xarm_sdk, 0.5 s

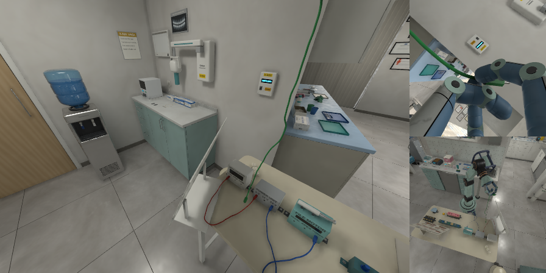R 452 28 1616, 85 4 -52, 52 3 86, 14, tips 0 28 100, 7 2 130, -10 1 129. Base. Camera 63 217 1521, 85 7 -52, 8 -100 0
arm.set_servo_cartesian([451.9, 28.3, 1616.1, 121.2, 0.2, 92.7])
arm.set_gripper_position(84)
arm.move_thumb(0.0, 27.9, 99.7)
arm.move_index(6.6, 1.6, 130.2)
arm.move_middle(-10.3, 1.0, 129.4)
base.move(0.0, 0.0, 0.0)

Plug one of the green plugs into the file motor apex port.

arm.set_servo_cartesian([448.7, 24.8, 1547.5, 124.7, 2.7, 88.9])
arm.set_gripper_position(0)
arm.move_thumb(0.0, 28.0, 99.6)
arm.move_index(-0.6, 0.1, 125.6)
arm.move_middle(-2.3, 2.1, 124.5)
